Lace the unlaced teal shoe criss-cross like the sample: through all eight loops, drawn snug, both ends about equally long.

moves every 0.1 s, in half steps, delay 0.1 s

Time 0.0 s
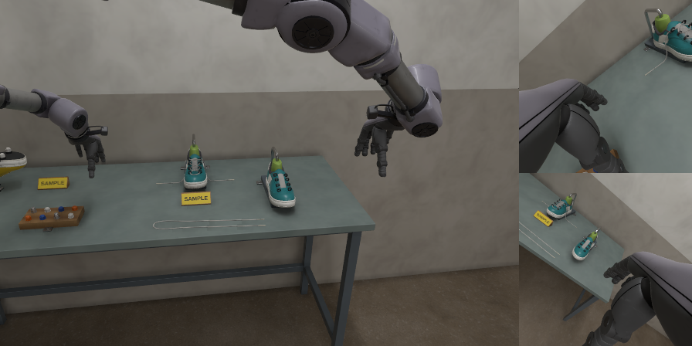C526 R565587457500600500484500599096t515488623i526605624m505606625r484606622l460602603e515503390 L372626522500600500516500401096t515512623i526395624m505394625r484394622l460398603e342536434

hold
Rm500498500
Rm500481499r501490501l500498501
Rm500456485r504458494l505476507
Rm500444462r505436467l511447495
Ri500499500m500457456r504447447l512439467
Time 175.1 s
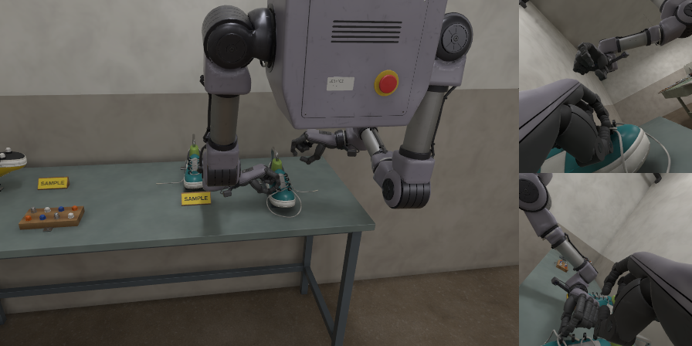C526 R530622540436577506424436511006t516531608i522562610m505544574r489540566l473538559e589606458 L516652541581559501442580484000t515458609i521450610m505456571r489460563l473462557e475601473

Lm500500497r500500497l500500498
Lm500500497l500500498
Lm500500497r500500497l500500498
Lm500500497l500499498
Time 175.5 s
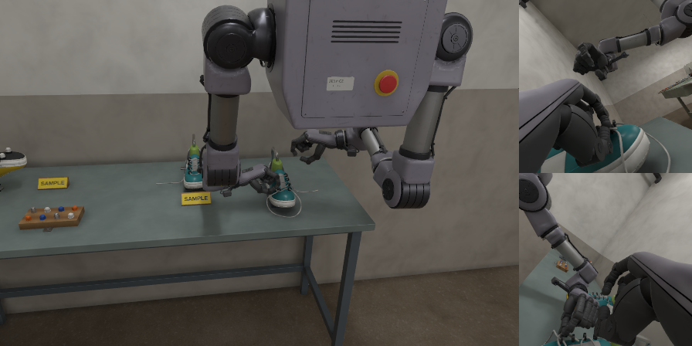C526 R530622540436577506424436511006t516531608i522562610m505544574r489540566l473538559e589606458 L516652541581559501442580484000t515458609i521450610m505456568r489460560l473462555e475601473

R503504499503500499500t500498500i500502500 L502500501497500501500m500500497r500499497l500499498
R504516500510496495500 L502498501486502503500m500500497l500499498
R507530498516490491500 L502494501475504503500r500499498l500499498
R507534498521488491500 L501492503471502504500m500499498r500499499
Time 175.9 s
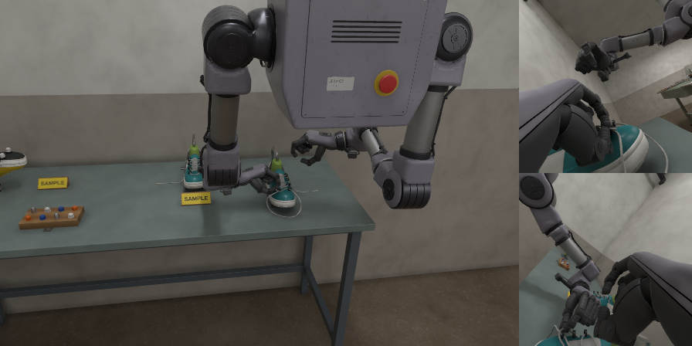C526 R531625540439578509422438504009t516530608i522563610m505544574r489540566l473538559e589606458 L516651541580560494440577477000t515458609i521450610m505456564r488459557l473461552e475601474

R508534497521488491500 L501492503471498504500r500499499l500499499
R509534495521488491500 L502494501470494505500r500499499l500499499
R509534495521488491500 L504494500472490506500r500499499
R508534497521488491500 L507496503476486508500
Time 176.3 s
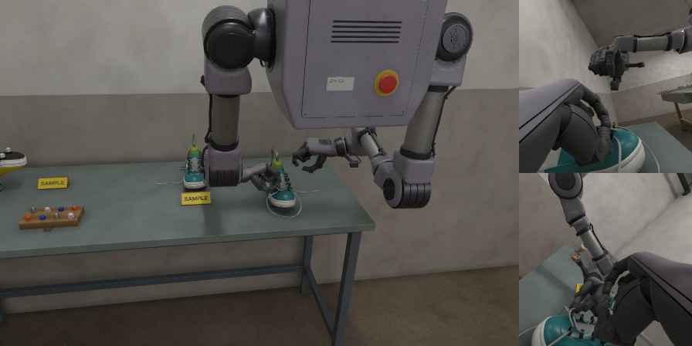C526 R533632539442580516418444488009t516529608i522564610m505544574r489540566l473538559e589606458 L517650541578560484439568459000t515459609i521450610m505455563r488457556l472460551e476602471

R509534495518488492500 L508496501481482510500
R508530497520488493500 L508496501488480515500
R510530495520486493500 L510498502492482520500
R510530495520486493500 L510498502496488526500
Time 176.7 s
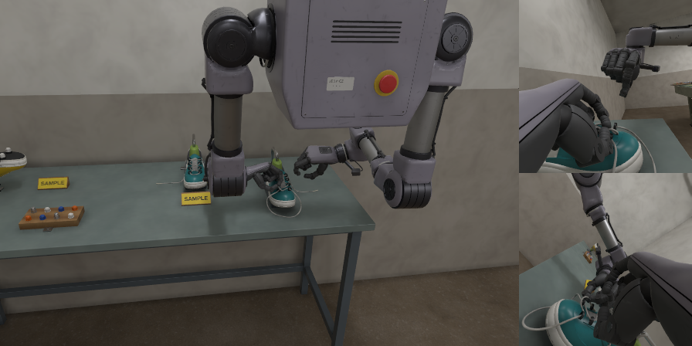C526 R535639538445580523417451472009t516529608i522564610m505544574r489540566l473538559e590606458 L518650541573567487439556444000t515459609i521450610m505455563r488457556l472460551e481605462

R510530495519486495500 L507498503500494528500
R507530494519486495500 L507498503501496530500
R509530493517486494500 L506500502504496529500t502494497m500500501r500500501l500500501
R509528493519484495500 L503500503507494526500
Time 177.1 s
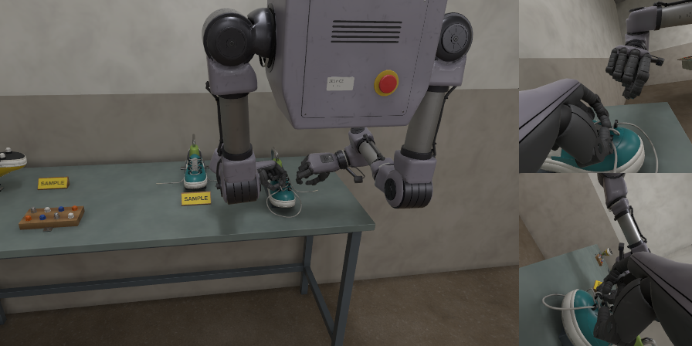C526 R537646537445579528419459457009t516529608i522564610m505544574r489540566l473538559e590606459 L519650541558581490431542442000t515459609i521450610m505455563r488457556l472460551e490605458

R509528493519484495500 L500502504511492521500r500501502l500501501
R507528492519484497500 L499506504518490515500m500500501
R507524492516486498500 L495506502519488507500t501494497
R504514495510492497500 L497504501512492503500i499505496
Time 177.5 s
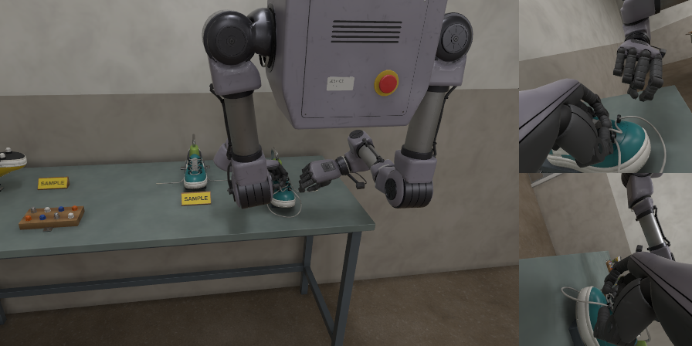C526 R539651536444576532424468443009t516529608i522564610m505544574r489540566l473538559e591606459 L518651543549587503431541441000t515459609i521450610m505455564r488458557l472461552e495605452

Lt501496498i500504497m500500501r500500501l500500501
Lm500501502r500500502l500500502
L500500500r500501502
Lm500501502l500501502
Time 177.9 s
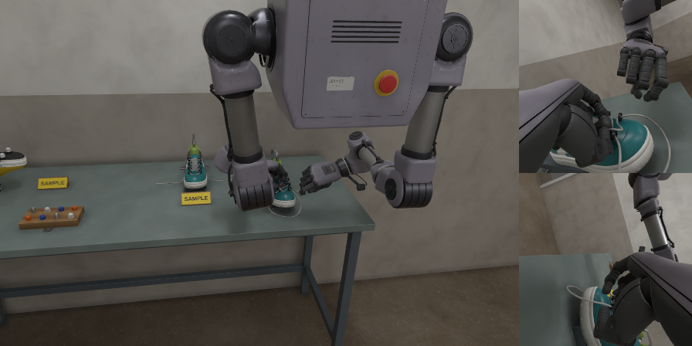C526 R539652536444576533425470442009t516529608i522564610m505544574r489540566l473538559e591606459 L518651543548587505431542441000t515459609i521449610m505456566r488458559l472461553e496605452

hold
Lr500500501
R490504498503502499500
R480508496504504495500
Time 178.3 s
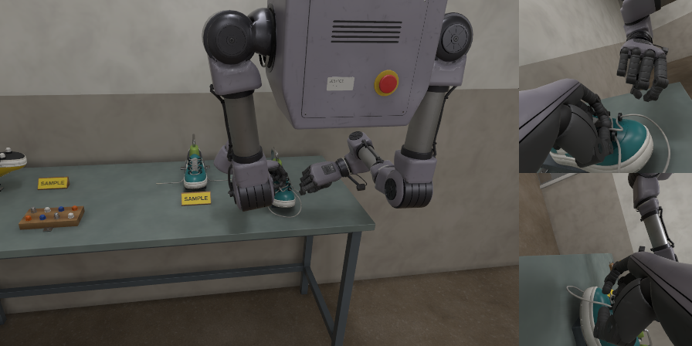C526 R538652536444576534424470442009t516529608i522564610m505544574r489540566l473538559e590606458 L518651543548587505431542441000t515459609i521449610m505457567r488459560l473462555e496605452

R475514499504504495500 Lm500500501
R477518504
R484518507503500499500
R491512507
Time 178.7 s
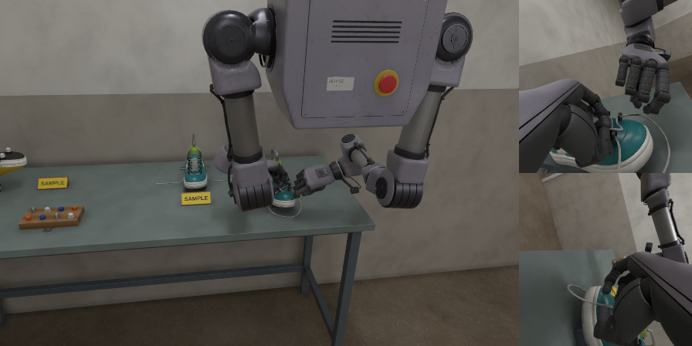C526 R533656536447576536423473442009t516529608i522564610m505544574r489540566l473538559e584605458 L518651543548587505431542441000t515459609i521449610m505457568r488459560l473462555e496605452

R493510506
R496506505
R497504501
hold
